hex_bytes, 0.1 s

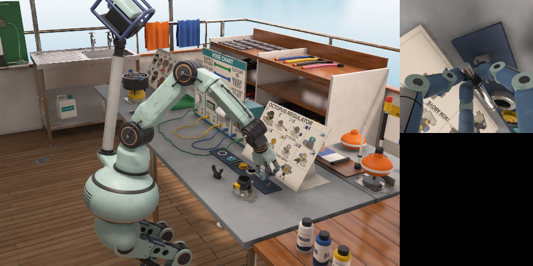R 297 802 1509, 35 89 29, -84 16 52, 16, tips 0 -12 146, 20 12 146, -12 7 146. Base. Camera 883, 0 38 92, 100 0 0

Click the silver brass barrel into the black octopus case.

83E7E972F8647D77D8FD4800800800800800800800800800800800800
